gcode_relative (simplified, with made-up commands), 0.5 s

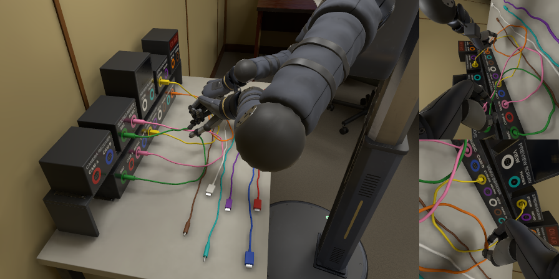R 447 -26 76, 13 -40 -91, 96 29 1, 0, tips 14 36 125, 17 57 126, 6 44 66, -10 42 59, -22 40 53. L 403 243 166, 64 40 -65, -53 85 -1, 12, tips 15 -28 124, 15 -66 125, 6 -44 74, -10 -40 66, -21 -39 59. Base. Camera 90 866 673, 30 -73 -61, -92 -38 0

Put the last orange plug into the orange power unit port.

T1 G91 G1 X-0.2 Y-6.3 Z12.5 A-3.0 B-0.8 C0.9 S0.6
T2 G91 G1 X0.0 Y0.0 Z0.0 A0.0 B0.0 C0.0 S11.7
